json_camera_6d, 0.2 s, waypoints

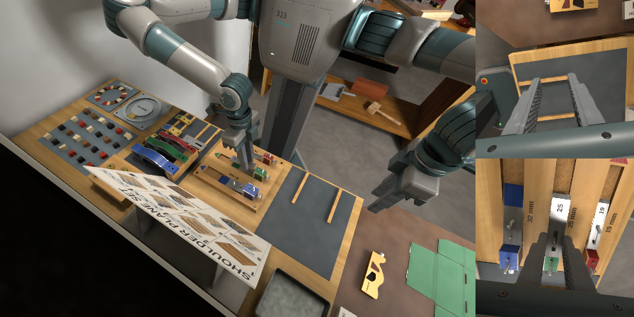R 31 11 700, 15 66 74, 53 -68 50, 23. L 347 104 530, -4 58 81, -53 68 -51, 40. Base. Camera 649, 3 -58 -81
{"right": {"position": [0.031, 0.011, 0.700], "rotation": [-0.833, -0.320, 0.452, 0.534, -0.680, 0.503], "gripper": 0.023}, "left": {"position": [0.347, 0.104, 0.530], "rotation": [0.849, 0.448, -0.281, -0.528, 0.681, -0.508], "gripper": 0.040}, "base": [0.000, 0.000, 0.000]}

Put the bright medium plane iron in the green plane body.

{"right": {"position": [0.031, 0.015, 0.706], "rotation": [-0.838, -0.315, 0.447, 0.526, -0.685, 0.504], "gripper": 0.000}, "left": {"position": [0.347, 0.105, 0.530], "rotation": [0.849, 0.447, -0.283, -0.528, 0.681, -0.508], "gripper": 0.040}, "base": [0.000, 0.000, 0.000]}
